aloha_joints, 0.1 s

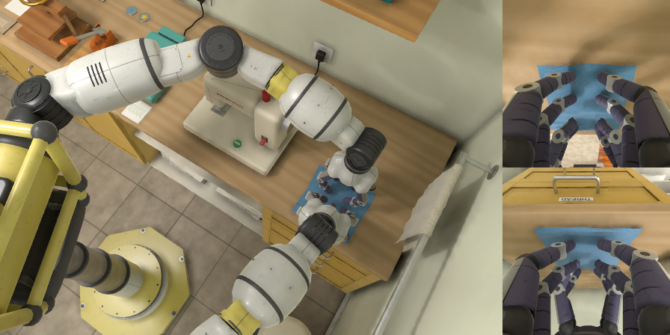R joints 92 -10 -108 48 -70 49 77, 871 284 844, 20 46 -87, -92 40 0, 46, tips 29 -36 235, 29 36 234, -29 36 234, -29 -36 235. L joints 98 27 -116 58 -72 75 3, 912 385 827, 0 1 -100, 92 -40 0, 45, tips 29 35 234, 29 -36 234, -29 -35 234, -29 35 234. Torso joints 606. Camera 694 -113 2112, -8 38 -92, 99 16 -2
[1.710, 0.471, -2.028, 1.006, -1.251, 1.317, 0.056, 0.22, 0.029, 0.035, 0.234, 0.029, -0.036, 0.234, -0.029, -0.035, 0.234, -0.029, 0.035, 0.234, 1.598, -0.170, -1.877, 0.839, -1.221, 0.847, 1.336, 0.23, 0.029, -0.036, 0.235, 0.029, 0.036, 0.234, -0.029, 0.036, 0.234, -0.029, -0.036, 0.235, 0.606]

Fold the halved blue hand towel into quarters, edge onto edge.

[1.701, 0.466, -2.027, 0.996, -1.250, 1.311, 0.066, 0.23, 0.029, 0.036, 0.234, 0.029, -0.036, 0.234, -0.029, -0.036, 0.235, -0.029, 0.035, 0.234, 1.585, -0.176, -1.880, 0.829, -1.225, 0.840, 1.332, 0.23, 0.029, -0.036, 0.234, 0.029, 0.036, 0.234, -0.029, 0.036, 0.234, -0.029, -0.036, 0.234, 0.606]
